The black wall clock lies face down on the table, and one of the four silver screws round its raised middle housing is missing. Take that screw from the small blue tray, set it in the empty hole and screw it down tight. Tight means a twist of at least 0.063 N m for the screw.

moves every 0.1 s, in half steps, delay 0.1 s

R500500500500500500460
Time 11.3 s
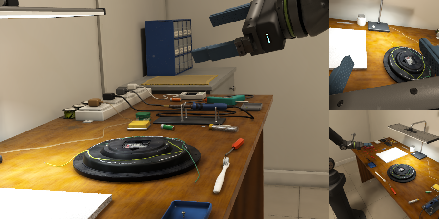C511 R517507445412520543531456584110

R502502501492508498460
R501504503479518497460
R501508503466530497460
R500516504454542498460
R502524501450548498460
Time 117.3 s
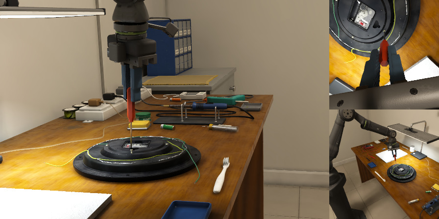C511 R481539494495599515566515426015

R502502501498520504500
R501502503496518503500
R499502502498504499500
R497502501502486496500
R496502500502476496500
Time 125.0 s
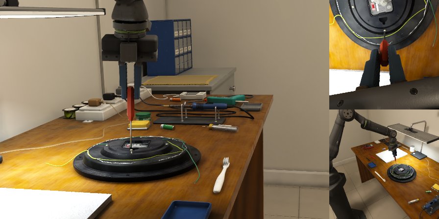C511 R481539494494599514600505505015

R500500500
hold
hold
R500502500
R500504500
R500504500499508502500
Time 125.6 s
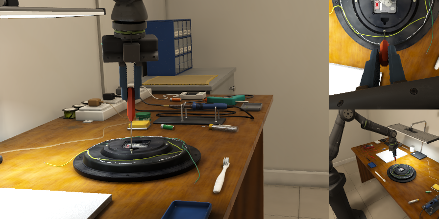C511 R481539494494599515598503518015

R500502500499514502500
R498502499500498500500
R498502499501480498500
R498502499501480498500
R500502500500494500500
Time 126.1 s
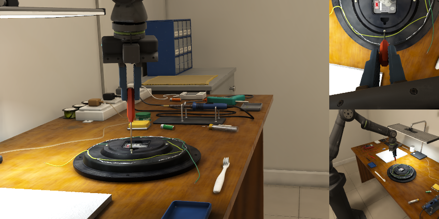C511 R480539494494599515598503519015

R502502501499514502500
R502502501498524504500
R501502503499510502500
R499502502501490498500
R497502501501480498500
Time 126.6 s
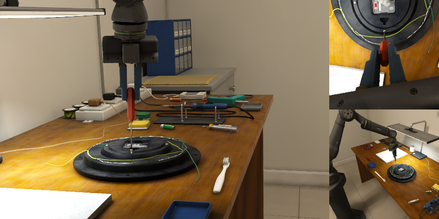C511 R481539494494599515599504513015

R496502498501482498500
R499502497500502500500
R499502497498522504500
R503502499
R503502499497502501500
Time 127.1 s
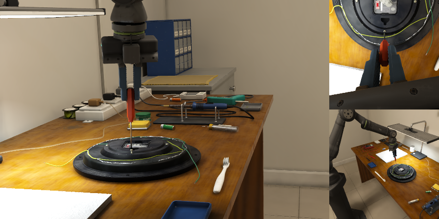C511 R480539494494599516599503516015

R502500501499484497500
R500500500500478496500
R499500502499492497500
R497500501497512501500
R498500499498520504500
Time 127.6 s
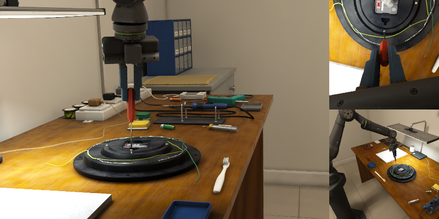C511 R481540494494599515597503523015

R499500497499516502500
R499498497500496500500
R499500497501478498500
R501500498
R503500499498498499500
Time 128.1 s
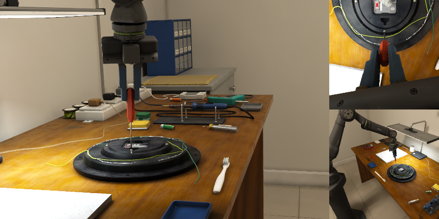C511 R480540494494599515598503520015

R502500501496516503500
R502500501496524503500
R499500502497508501500
R497500501499486497500
R498500499
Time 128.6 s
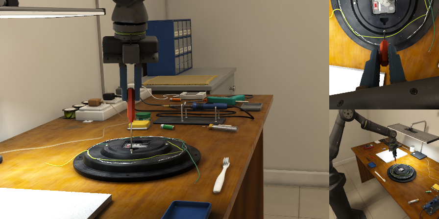C511 R481540494494599514599504513015

R499500497500496500500
hold
R501500498500502500500
hold
hold
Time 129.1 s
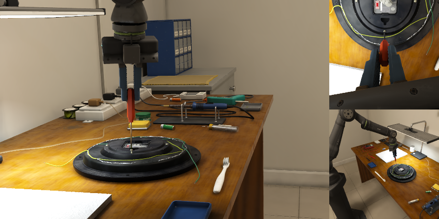C511 R480540494494599515598503518015

R502502501495548506500
R504502502493596514500
R504502500491620518500
R504504497491620518500
R504504497491622518500
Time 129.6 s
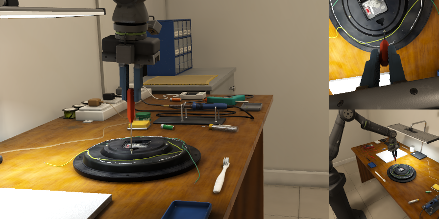C511 R481540494494599515593511465015

R502504496491620518500
R502504496491624518500
R500504496491620518500
R500504496491624518500
R498504495491622518500
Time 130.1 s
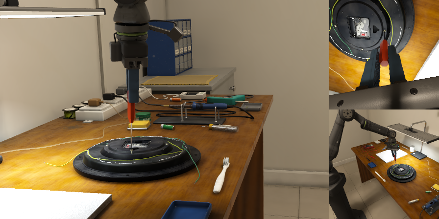C511 R482540493494599514510515402015

R497504496491620518500
R497504496493624519500
R496502498491622518500
R496502498493622519500
R496502500491620518500
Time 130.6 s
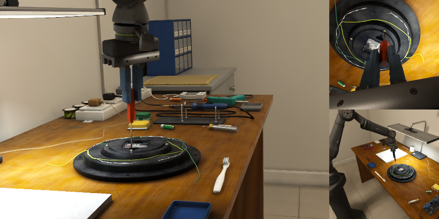C511 R481540492494599514416503446015

R496502500493622519500
R496502500493620519500
R496502500493624519500
R496502503491620518500
R496502505491620518500
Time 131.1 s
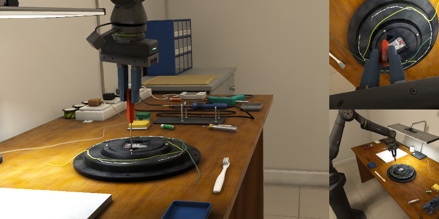C511 R480540492494599515414488550015

R497502505491624518500
R498502504492614516500
R499502502497572512500
hold
R500502500499506502500
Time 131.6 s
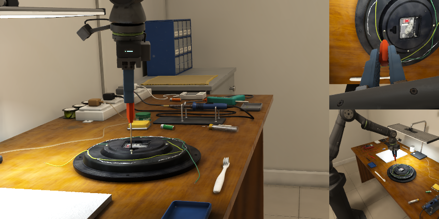C511 R480540493494599514492485599015

hold
hold
R500502500501490498500
R500500500501482498500
R500496500501484498500
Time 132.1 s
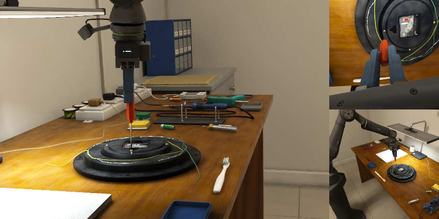C511 R480540493494599514493485599015

R500492500501484498500
R499492497503452493500
R502496496506410487500
R502500496508386484500
R504502497507382481500
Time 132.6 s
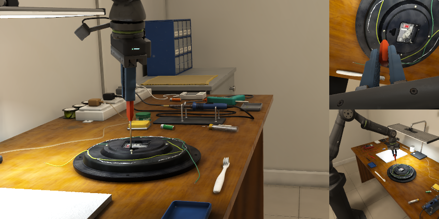C511 R480539493494599515456484588015

R503500499507384481500
R504500500506382483500
R504500500508380484500
R504500500508382484500
R504500502509380482500
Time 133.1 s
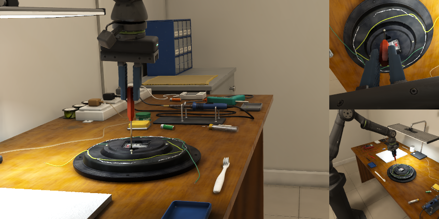C511 R481539492494599514400493504015

R504500502507380481500
R504500502507380481500
R503500504506382483500
R502500505508380484500
R500500504508382484500
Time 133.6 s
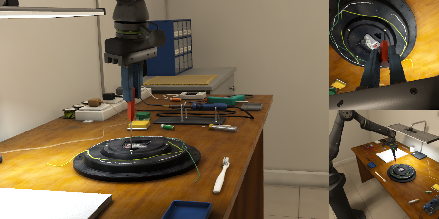C511 R482539493494599514448509415015

R499498502509382482500
R498498504509380482500
R498500504509380482500
R498500504506380483500
R496500503506382483500
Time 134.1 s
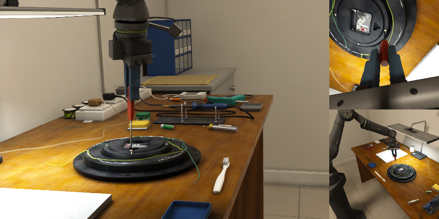C511 R481539494494599515550516415015

R496502503508384484500
R496502500508382484500
R496500498508388484500
R497500501505430489500
R498500499502470496500
